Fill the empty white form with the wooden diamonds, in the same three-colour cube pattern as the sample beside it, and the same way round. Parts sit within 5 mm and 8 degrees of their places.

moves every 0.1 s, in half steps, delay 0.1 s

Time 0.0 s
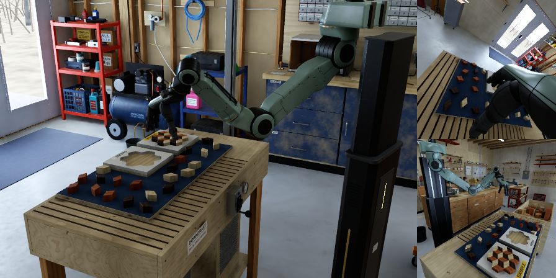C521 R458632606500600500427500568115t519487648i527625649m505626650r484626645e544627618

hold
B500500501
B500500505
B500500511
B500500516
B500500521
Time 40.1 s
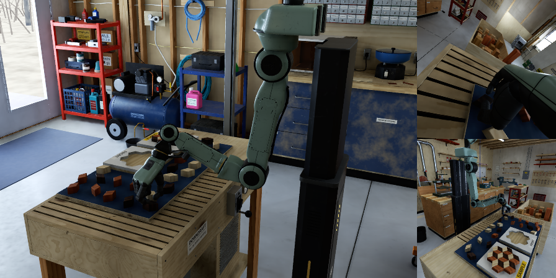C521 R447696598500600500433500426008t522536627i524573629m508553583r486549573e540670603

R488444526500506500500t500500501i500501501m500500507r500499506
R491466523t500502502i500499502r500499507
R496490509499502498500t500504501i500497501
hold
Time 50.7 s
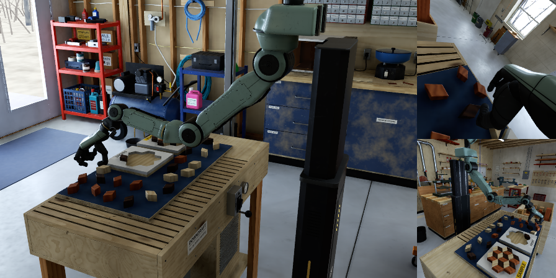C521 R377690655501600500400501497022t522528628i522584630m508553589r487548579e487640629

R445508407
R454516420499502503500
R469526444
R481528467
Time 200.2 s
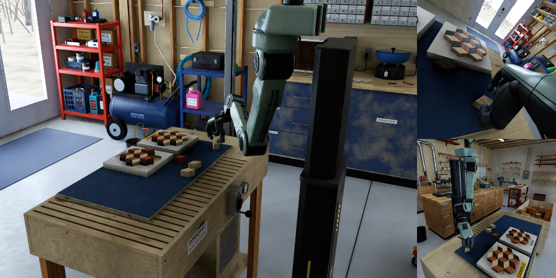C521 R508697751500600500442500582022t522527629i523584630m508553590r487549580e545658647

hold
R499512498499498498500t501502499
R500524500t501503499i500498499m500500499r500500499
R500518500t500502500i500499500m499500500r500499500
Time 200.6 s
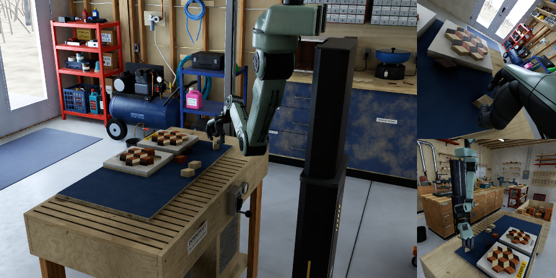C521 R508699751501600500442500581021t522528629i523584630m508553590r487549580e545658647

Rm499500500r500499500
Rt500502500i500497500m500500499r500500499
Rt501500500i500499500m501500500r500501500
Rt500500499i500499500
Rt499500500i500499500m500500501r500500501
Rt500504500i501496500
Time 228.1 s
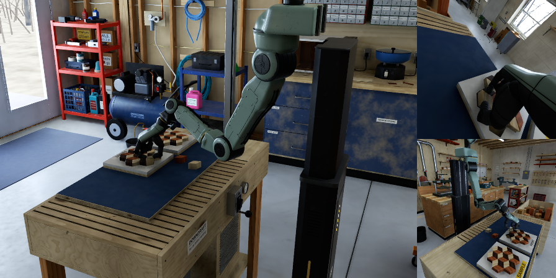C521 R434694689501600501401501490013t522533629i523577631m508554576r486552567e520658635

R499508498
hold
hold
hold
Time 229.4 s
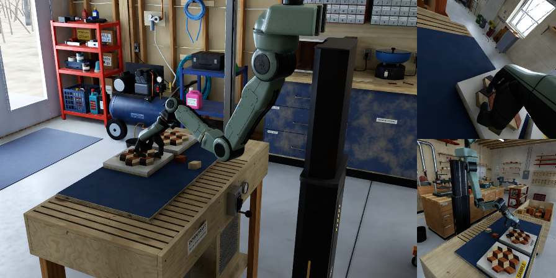C521 R437691690501600501400501497019t522530629i523582631m508553580r487550570e521659635

R586490545499556503500m500500507r500499507
R601498554499566503500m500499506r500499506
R600510552500564500500m500499505r500498505
R587520547501558497500r500499503
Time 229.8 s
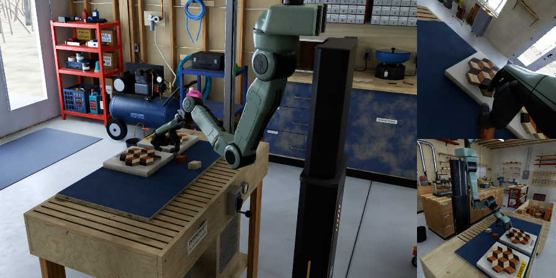C521 R457690701499600500409500542021t522528628i522584631m508552588r487549578e533664628

R559528533501542497500m500500502
R536530520502524499500i500500499
R518524510502512499500
R505512504
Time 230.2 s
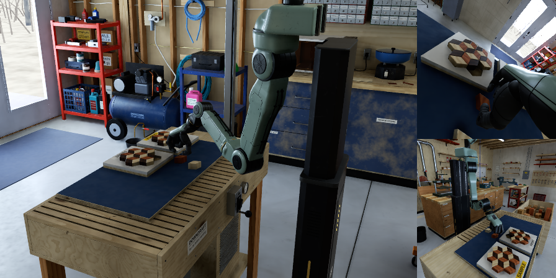C521 R467696707500600500421500561021t522528628i523584630m508552590r487548580e538666623

R500506500
hold
hold
hold
R499512498t501501500
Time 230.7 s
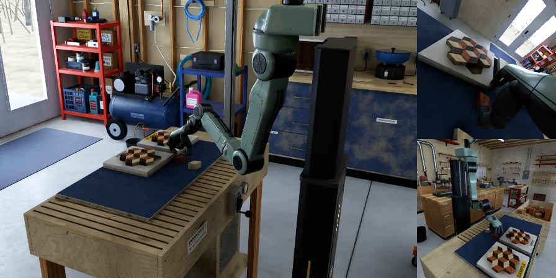C521 R467697707500600500421500561021t522528628i523584630m508552590r487548580e538666623

R499524498t500502500i500498500m500500499r500500499
R500518500t500501500i500499500m499500500r500500501
Rm499500500r500500501
Rt500503499i500497499m500500498r500500499
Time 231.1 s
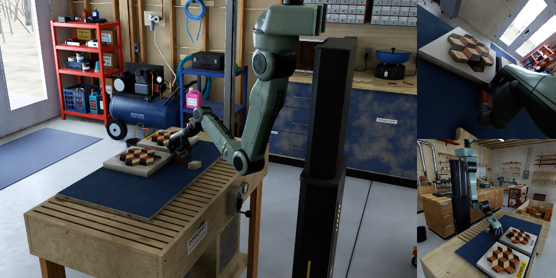C521 R467700707500600500421500561019t522529628i523583630m507552589r487548580e538667622

Rt500499500i500500501m501500500r500500499
Rt500502500i500498500m501500499r500500499
Ri500498501m500500501r500500501
Rt500504500i500495500
Rt500504500i500495500
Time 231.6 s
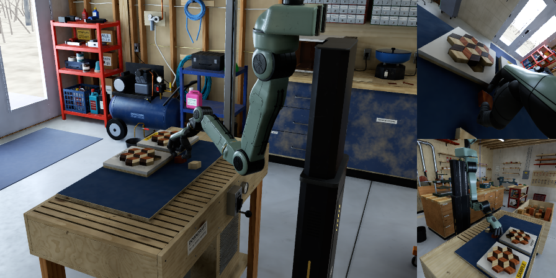C521 R467700707500600500421500561015t522532628i523580631m508552589r487548580e538667622

Ri501495500m500500501
Rt500500501i500499500
Rt500500499i500497498m500500499r500500499
Rt501503498i501495497m500500496r500500496
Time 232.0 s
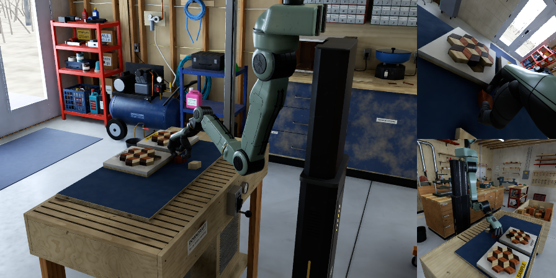C521 R467700707500600500421500561013t522533629i523577631m508552589r487548580e538667622

Rt501505497i501494497
Rm500500496r500500496
Rt500506498i501492498m500500496r500500497
Rm500500496r500500497
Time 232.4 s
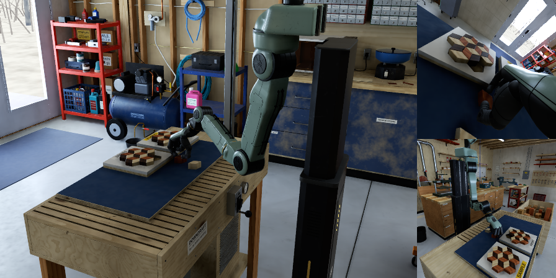C521 R467700707500600500421500561012t523533629i523578630m508552585r487548575e538667622

Ri501492497m500500496r500500497
Rm500500496r500501497
hold
R500498500m500500497r500501497
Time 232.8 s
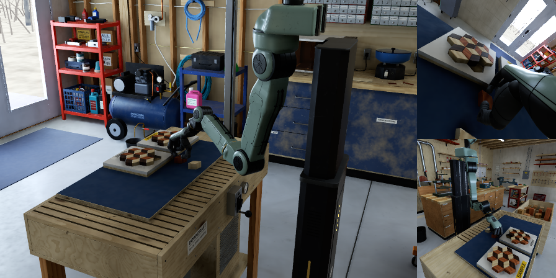C521 R467700707500600500421500561012t523533629i523577631m508552579r487549571e538667622

R500494500
R500490500m500501498r500501497
R500480500
R499468498500502500500
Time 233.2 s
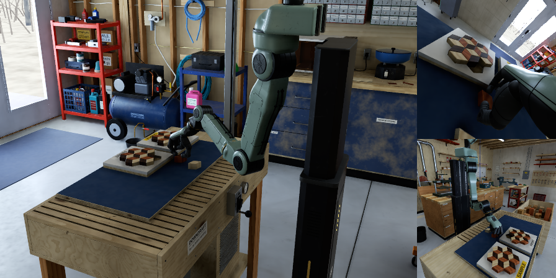C521 R467697707500600500421500561013t523533629i523577631m508553577r487550568e538666623

R488456500500504500500m500501499r500501499
R471450502498508501500
R434460509497518499500
R405478511497528499500
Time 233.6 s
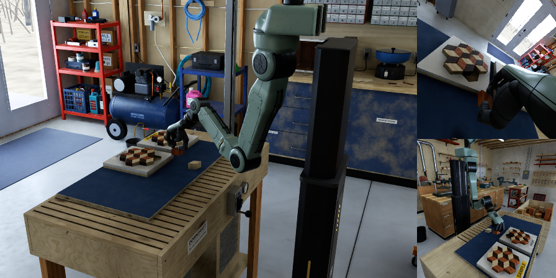C521 R462689707500600500425500566013t523533629i523577631m508554576r487551567e535665625

R395490510498530501500
R404498509498526501500
R431502506498520501500
R460504504501512502500
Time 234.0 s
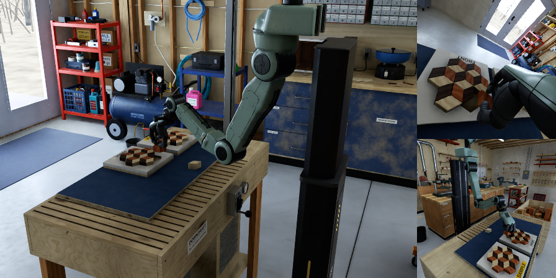C521 R439687709500600497441502581013t523533629i523577631m508554576r487551567e519659633

R482504502501506502500
hold
R500502500
hold
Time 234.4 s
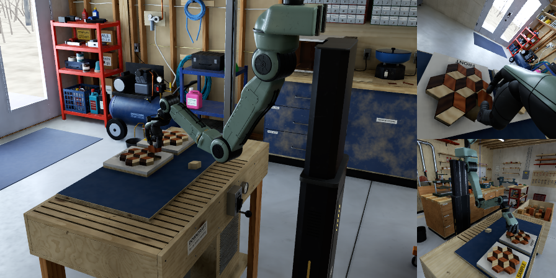C521 R437688709499600497443502582013t523533629i523577631m508554576r487551567e517658633

hold
hold
hold
R500504500503496498500
R500510500504494495500
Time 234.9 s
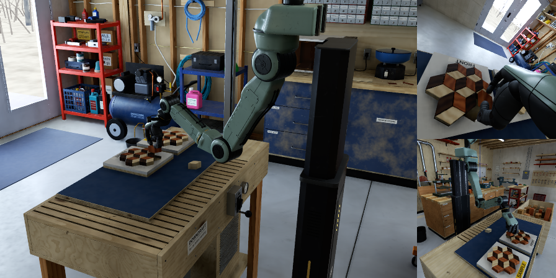C521 R437688709500600498442501581013t523533629i523577631m508554576r487551567e518658632

R497516499502496496500t499506497
R494516499
R494516499
R494512499
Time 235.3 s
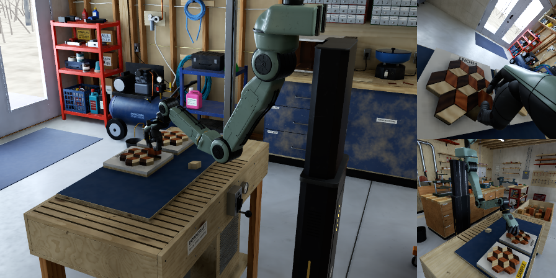C521 R436692709501600499441501580013t522533629i523577631m508554576r487551567e517658632

R496510500
R499510498
R500510500
R500508500
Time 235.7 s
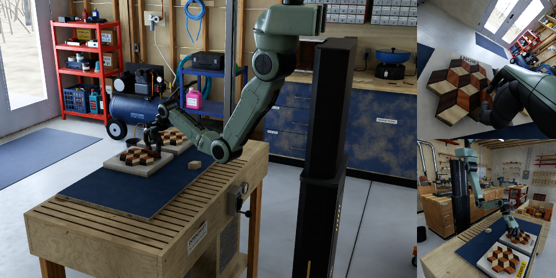C521 R435694709501600499441501580013t522533629i523577631m508554576r487551567e518658632

R500506500
R500504500
R500502500
hold
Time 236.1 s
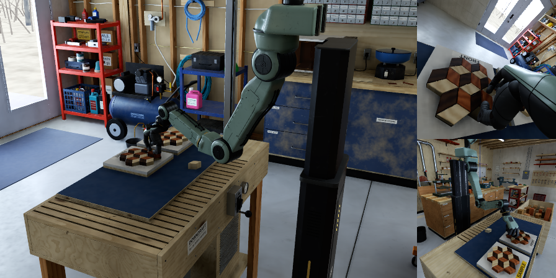C521 R435695709501600499441501580013t522533629i523577631m508554576r487551567e518658632

hold
R500502500t500503498i501496498
R500504500t500501500i500499500
Rt500499500i500501500
R500498500
R502484499t500498500i500502500
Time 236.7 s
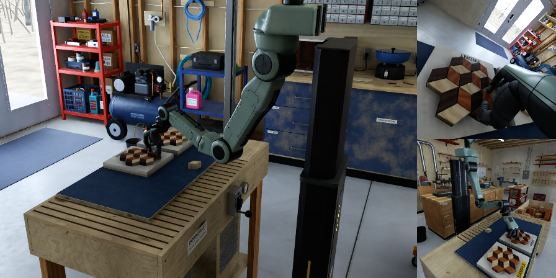C521 R435696709501600499441501580013t522533629i523578631m508554576r487551567e518659631

R507472496500504500500t500496500i499505500m500499506r500498505
R532472487500516500500t500495500i499506499m500499507r500497507
R562480475500530500500m500500507r500498509
R590490466500544500500t500499500m500500507r500499507
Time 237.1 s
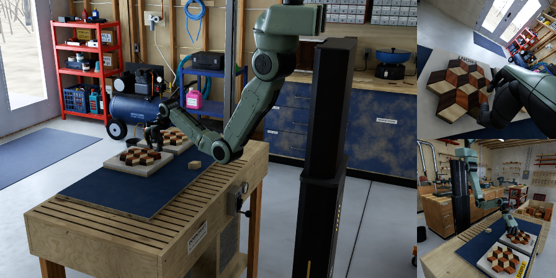C521 R440691707501600499448501585021t522528629i523583631m508553582r487549573e521661628

R609498459500552500500m500499506r500500505
R618500455502556499500m500499505r500500503
R617502456501558497500
R607512460499552498500
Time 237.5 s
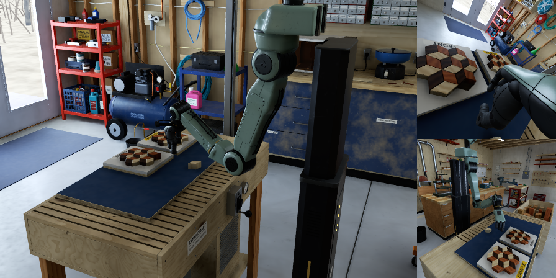C521 R464689699499600501485499599021t522528629i522584630m508552589r487548579e534667615

R592520465499544498500
R566528477498532497500
R539532487498520497500
R519526493501510497500
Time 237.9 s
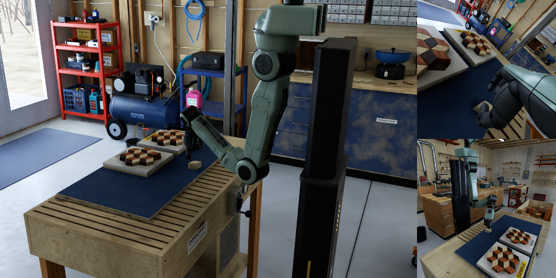C521 R482694692499600500515500599021t522528629i522584630m508552589r487548579e542669608

R505514497
R502506499499502498500
hold
hold
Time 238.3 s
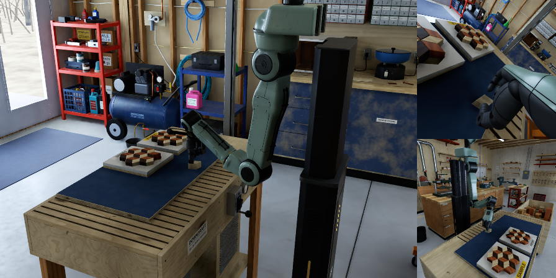C521 R483697692500600500518500598021t522528629i522584630m508552589r487548579e543670608

hold
R500512500
R500522500t500503499i500497499m500500499r500500499
R500518500t500502500i500499500m500500501r500500501
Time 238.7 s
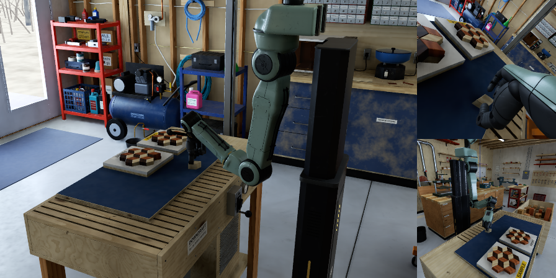C521 R484699692500600500518500598020t522529629i523584630m508552589r487548579e543670607

Rt500501499i500499500m500500501
Rt500503499i500497499m500500498r500500499
Rt500499500i500500501m500501500r500500499
Rt500501500i500498500m500500499
Rt500501501i500498501m500500501r500500501
Rt500504500i500495500m500500501
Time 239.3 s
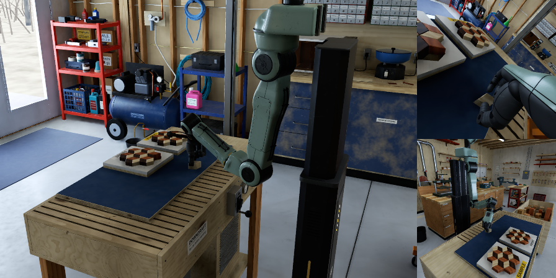C521 R483700692500600500518500598016t522531628i523581630m508553589r487548579e544670607

Rt500504500i500495500
Rt500504500i501495500
Rt500499500i500499500
Rt500501498i500497498m500500499r500500499
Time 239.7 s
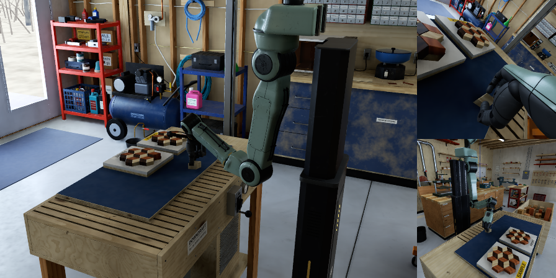C521 R483700692500600500518500598013t522533629i523578631m508553590r487548580e544670607

Rt501504498i501495497m500499496r500500496
Rt501506498i501494497
Rm500500496r500500496
Rt500506497i501493497m500500496r500500497
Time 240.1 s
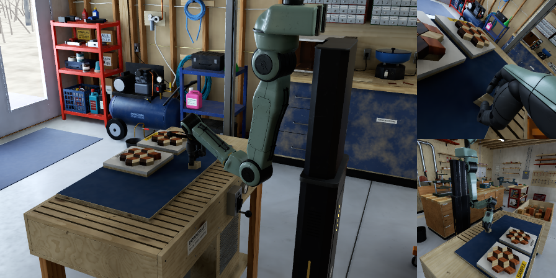C521 R483700692500600500518500598012t522533629i523577631m508552586r487548576e544670607

Rm500500496r500500497
Rm500500496r500501497
hold
R500498500t500506498i501492497m500500496r500501497
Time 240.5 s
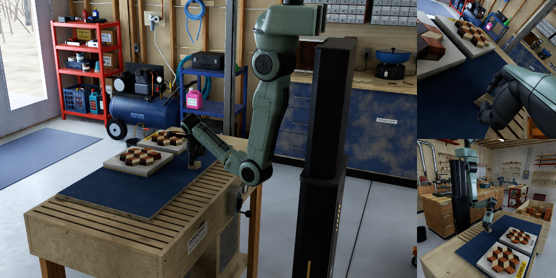C521 R483700692500600500518500598012t522534629i523578631m508552581r487549572e544670607

R500496500
R500494500m500501497r500501497
R500492500
R500480500
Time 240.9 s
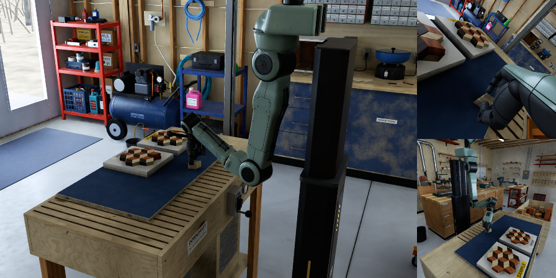C521 R483699692500600500518500598013t522533629i523577631m508553577r487550569e543670607

R497466499m500501499r500501499
R488456503500494500500
R472450508500486500500
R438460518498468501500
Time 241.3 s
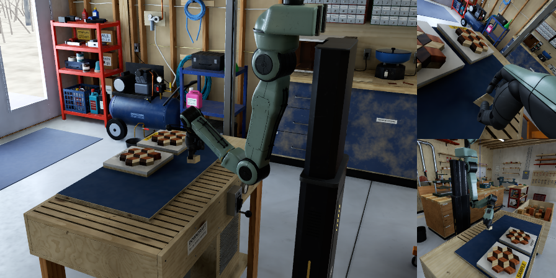C521 R481690692500600500513500599013t522533629i523577631m508554576r486551568e540669611

R406476527498448501500
R388490533498440501500
R384498534498438504500
R393502530498442504500
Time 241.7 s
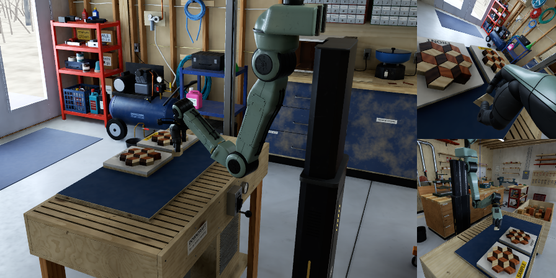C521 R457687699500600498470502595013t522533629i523577631m508554576r486551568e529665620

R407502526500448504500
R434504519500462504500
R462504510499478503500
R483504504499490503500
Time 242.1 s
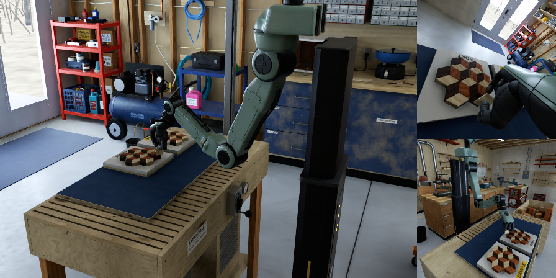C521 R443687703500600498445502583013t522533629i523577631m508554576r486551568e522662627

R494502502
hold
hold
hold
hold
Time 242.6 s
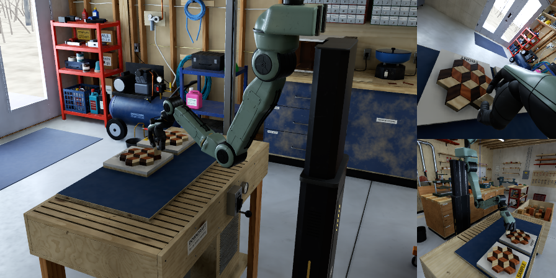C521 R441688703499600497443502582013t522533629i523577631m508554576r486551568e522661628

hold
R502506499501500497500
R500512500503500493500
R497516499
R494516499
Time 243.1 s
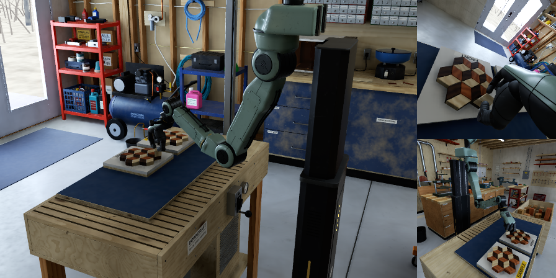C521 R441689703502600499443502582013t522533629i523577631m508554576r486551568e521661628

R496514500
R496510500
R496510500
R498510501
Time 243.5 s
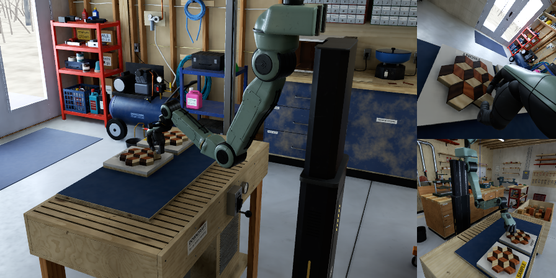C521 R440693703502600499443502582013t522533629i523577631m508554576r486551568e521661627

R500510500
R500510500
R500506500
R500504500
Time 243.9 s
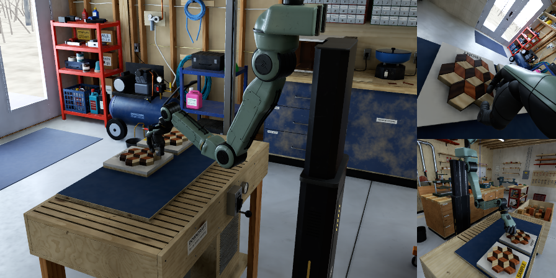C521 R440695703502600499443502582013t522533629i523577631m508554576r486551568e522661627

hold
hold
hold
R500502500t500503499i501496499
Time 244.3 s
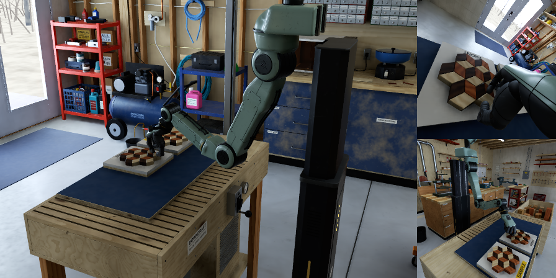C521 R440695703502600499443502582013t522533629i523577631m508554576r486551568e522661627

R500504500t499500500i500499500
Rt500499500i500501500
R500496500
R502476499t501498500i500502500
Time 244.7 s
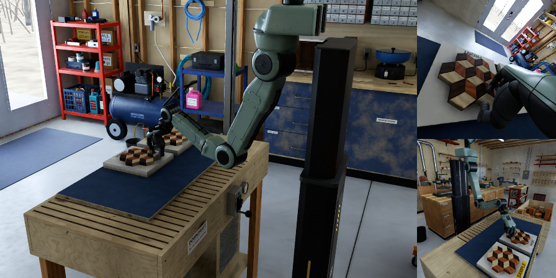C521 R440696703502600499443502582014t522533629i523578631m508554576r486551568e522661627

R502454499t500496500i499505500m500499506r500498505
R507438493t500495500i499506500m500500507r500497508
R520426483t500497499m500500507r500497508
R543422463i500502499m500500507r500499507
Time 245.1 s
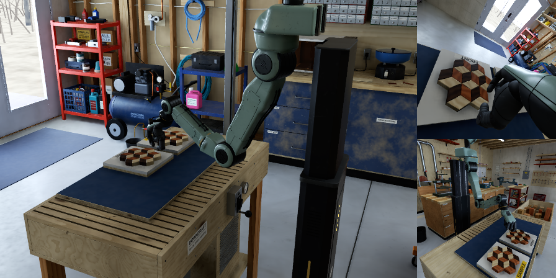C521 R442682701501600499443502582022t522528629i522584631m508554583r487548575e521661628

R565424442500500500500m500499506
R579432431
R584442427500500500500m500500502r500500501
R579466431m500500501
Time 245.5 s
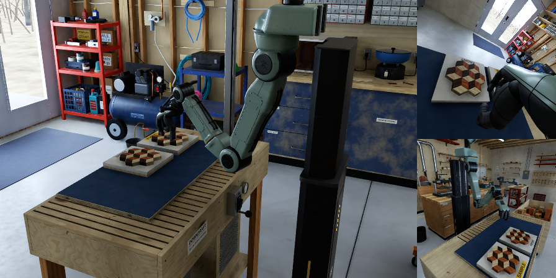C521 R456668689500600500443500582021t522528628i523584630m508553589r487548579e526664623

R568488440
R549500457497500499500
R530502473
R516502488
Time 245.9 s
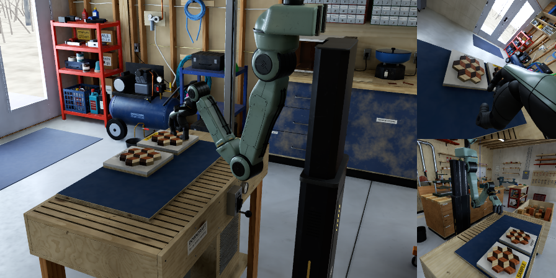C521 R469665678499600501443499582021t522528628i523584630m508553589r487548579e536668615

hold
R500502500
hold
hold
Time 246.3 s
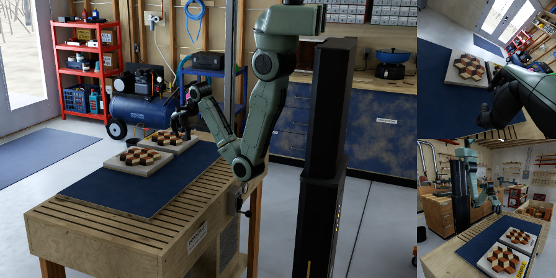C521 R470665677500600500443500582021t522528628i523584630m508553589r487548579e537668614

hold
hold
hold
hold
hold
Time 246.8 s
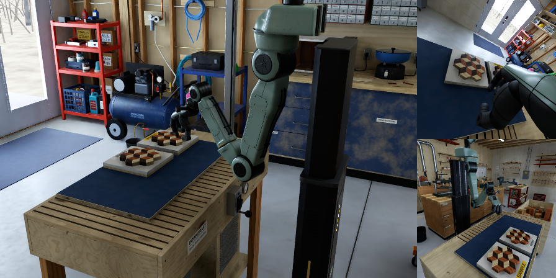C521 R470665677500600500443500582021t522528628i523584630m508553589r487548579e537668614

hold
hold
hold
hold
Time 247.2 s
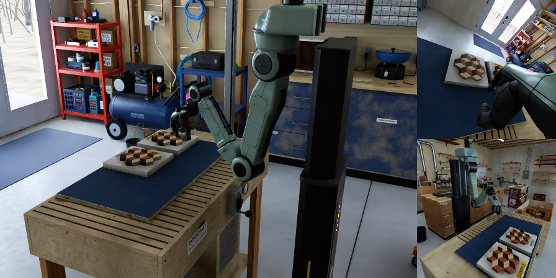C521 R470665677500600500443500582021t522528628i523584630m508553589r487548579e537668614

done
